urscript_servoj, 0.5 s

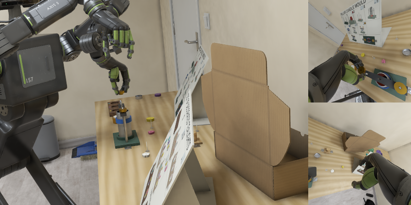R joints 108 18 -75 73 73 -91 38, 583 -59 351, -1 -10 -99, 97 22 -3, 39, tips 15 10 125, 15 83 125, 6 44 74, -10 41 66, -22 39 59. L joints 125 13 -121 105 111 -99 166, 409 124 182, 1 0 -100, 0 -100 0, 20, tips 15 -27 124, 24 -62 125, 7 -62 125, -10 -43 56, -22 -42 51. Torso joints 390. Base. Camera 1442 -1027 525, -59 77 -25, 81 58 -10
servoj([1.8862, 0.3055, -1.3125, 1.2658, 1.2720, -1.5932, 0.6711]) # right
rq_move(152) # right
set_thumb([0.015, 0.010, 0.125]) # right
set_index([0.015, 0.083, 0.125]) # right
set_middle([0.006, 0.044, 0.074]) # right
set_ring([-0.010, 0.041, 0.066]) # right
set_little([-0.022, 0.039, 0.059]) # right
servoj([2.1803, 0.2261, -2.1106, 1.8250, 1.9411, -1.7353, 2.9004]) # left
rq_move(202) # left
set_thumb([0.015, -0.027, 0.124]) # left
set_index([0.024, -0.062, 0.125]) # left
set_middle([0.007, -0.062, 0.125]) # left
set_ring([-0.010, -0.043, 0.056]) # left
set_little([-0.022, -0.042, 0.051]) # left
set_torso([0.390])
set_base([0.000, 0.000, 0.0000])

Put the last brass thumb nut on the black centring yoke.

rq_move(151) # right
set_index([0.015, 0.084, 0.125]) # right
set_little([-0.021, 0.039, 0.059]) # right
servoj([2.1526, 0.2137, -2.1196, 1.8292, 1.9321, -1.7192, 2.9187]) # left
rq_move(241) # left
set_thumb([0.016, -0.038, 0.121]) # left
set_index([0.022, -0.055, 0.124]) # left
set_middle([0.006, -0.059, 0.124]) # left
set_ring([-0.011, -0.044, 0.055]) # left
